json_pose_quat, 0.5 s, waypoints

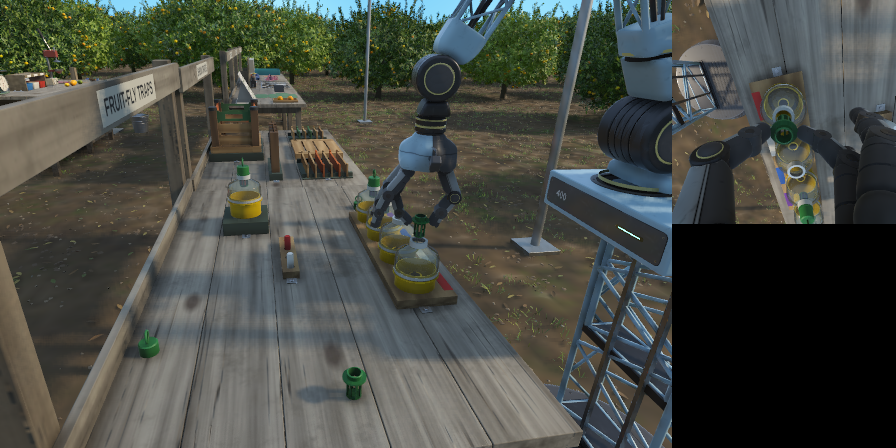R 492 -39 185, 1 0 -100, 98 -19 1, 33, tips 0 -29 175, 30 94 176, 0 27 178, -30 95 176. Base. Camera 757 779 518, -10 -92 -39, -100 10 1
{"arm": {"position": [0.492, -0.039, 0.185], "rotation": [0.003, 0.773, 0.635, 0.002], "gripper": 0.033, "thumb": [0.000, -0.029, 0.175], "index": [0.030, 0.094, 0.176], "middle": [0.000, 0.027, 0.178], "ring": [-0.030, 0.095, 0.176]}, "base": [0.000, 0.000, 0.000]}

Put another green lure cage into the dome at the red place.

{"arm": {"position": [0.491, -0.038, 0.157], "gripper": 0.019, "thumb": [0.000, -0.024, 0.174], "index": [0.030, 0.095, 0.176], "middle": [0.000, 0.019, 0.175]}}
